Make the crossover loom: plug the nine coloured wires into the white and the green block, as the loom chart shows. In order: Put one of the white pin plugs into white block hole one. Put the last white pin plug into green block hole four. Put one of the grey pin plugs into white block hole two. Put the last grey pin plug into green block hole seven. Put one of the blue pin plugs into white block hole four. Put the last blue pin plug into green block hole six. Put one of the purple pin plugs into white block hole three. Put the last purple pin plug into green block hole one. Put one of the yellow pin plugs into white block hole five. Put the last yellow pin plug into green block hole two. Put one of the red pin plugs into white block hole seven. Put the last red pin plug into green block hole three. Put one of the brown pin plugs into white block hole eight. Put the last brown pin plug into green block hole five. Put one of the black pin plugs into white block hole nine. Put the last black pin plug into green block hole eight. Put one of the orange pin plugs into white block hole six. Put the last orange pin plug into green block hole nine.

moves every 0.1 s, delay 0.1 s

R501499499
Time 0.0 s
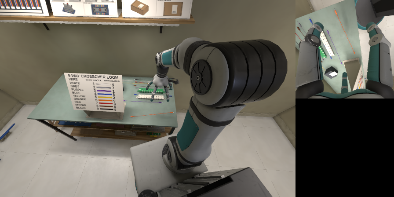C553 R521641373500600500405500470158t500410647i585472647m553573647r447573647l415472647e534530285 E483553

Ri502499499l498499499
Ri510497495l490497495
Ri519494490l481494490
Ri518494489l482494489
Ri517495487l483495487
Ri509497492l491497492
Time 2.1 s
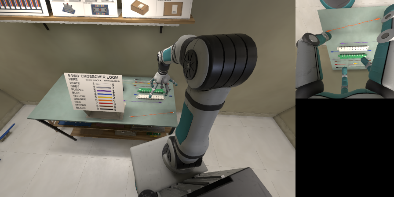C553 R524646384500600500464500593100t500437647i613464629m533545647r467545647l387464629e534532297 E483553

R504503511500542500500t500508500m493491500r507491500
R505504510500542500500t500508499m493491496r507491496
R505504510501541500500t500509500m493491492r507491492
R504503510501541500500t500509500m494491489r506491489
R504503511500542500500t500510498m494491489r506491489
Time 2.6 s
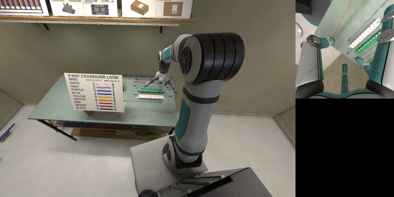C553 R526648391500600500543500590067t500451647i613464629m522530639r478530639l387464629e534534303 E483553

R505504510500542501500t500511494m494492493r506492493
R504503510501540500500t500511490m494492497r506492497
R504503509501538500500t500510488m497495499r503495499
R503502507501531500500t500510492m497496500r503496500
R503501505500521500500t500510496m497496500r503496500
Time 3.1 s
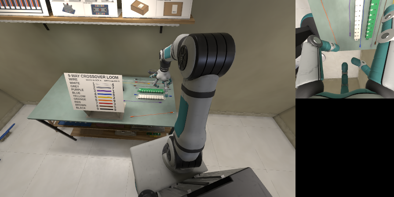C553 R528650396500600500592500539039t500468633i613464629m515520633r485520633l387464629e534536308 E483553

R502500502500511500500t500508499
R501499500500504500500t500506500
Rt500505500
Rt500498499i499500501m498498499r502498499l501500501
Rt500501500i500500501m500499500r500499500l500500501
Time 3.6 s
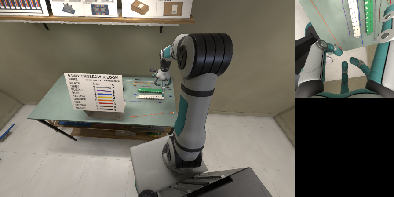C553 R528650397500600500596500529027t500477632i613464629m512517632r488517632l387464629e534537309 E483553

Rt500502500m501500500r499500500
Rm501501500r499501500
R501499499t500501500
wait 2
Ri502499498l498499498
R501503499e500504499
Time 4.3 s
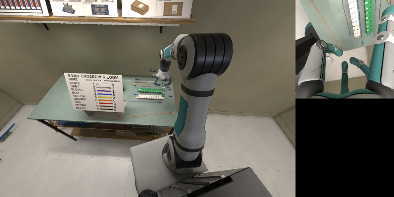C553 R528650397500600500596500529026t500479632i612464630m513517632r487517632l388464630e534537309 E483553

R501510499e500511499
R501518499e500518500
R501523499e500521501
R501525499e500522502
R501522499i499500500l501500500e500521501
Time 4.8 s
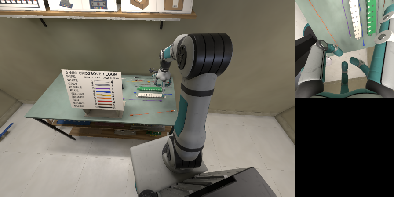C553 R528652397500600500596500529026t500479632i613463629m513517632r487517632l387463629e534537310 E483553

R501520499e500520500
R501519499e500520500
R501519499e500520500
R501519499i501500500l499500500e500520499
R500519499i500500501l500500501e500520499
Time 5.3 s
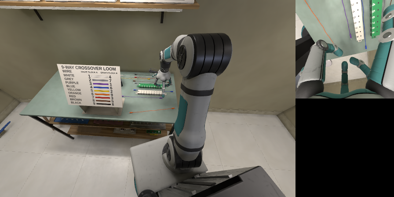C553 R528652397500600500596500529026t500479632i613463629m513517632r487517632l387463629e534537310 E483553

R500518499i500500501l500500501e500520499
R501514499e500519497
R501507499e500512497
Ri501500499l499500499
hold
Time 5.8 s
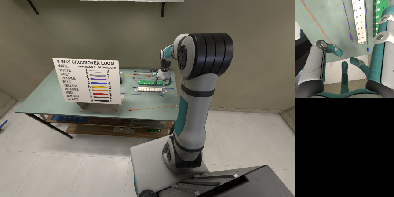C553 R528650397500600500596500529026t500479632i611464631m513517632r487517632l389464631e534537309 E483553

hold
hold
hold
B499497502
B495489507
B491479514
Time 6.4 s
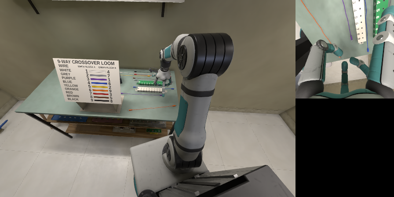C553 R529650397501600500596500529026t500479632i611464631m513517632r487517632l389464631e535537309 E483553

B487469520
B483461526
B481454531
B480450534
B479448535
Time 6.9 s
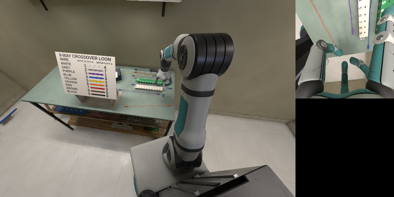C553 R529650397500600500596500529026t500479632i611464631m513517632r487517632l389464631e534537309 E483553

B478447535
B479449534
B481454531
B483460527
B486468522
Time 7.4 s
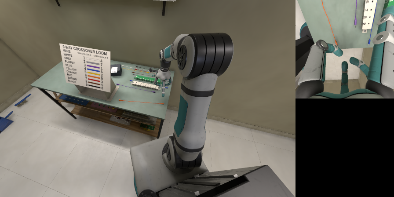C553 R528650397500600500596500529026t500479632i611464631m513517632r487517632l389464631e533537309 E483553

B491477515
B495487508
B498494505
B500491509
B501480517
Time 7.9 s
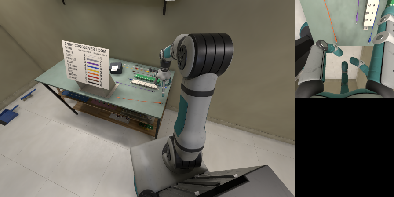C553 R529650397500600500596500529026t500479632i611464631m513517632r487517632l389464631e535537310 E483553

B501468527
B501458536
B501450544
B502443550
B503439553
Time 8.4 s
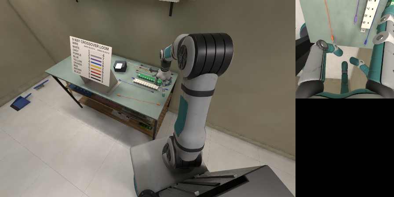C553 R529650397500600500596500529026t500479632i611464631m513517632r487517632l389464631e534537310 E483553

B503437555
B503437556
B503438555
B503442551
B502448545
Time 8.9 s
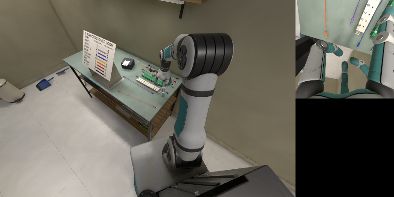C553 R528650397500600500596500529026t500479632i611464631m513517632r487517632l389464631e533537309 E483553

B501457538
B501466531
B501476522
B500487511
B501494505
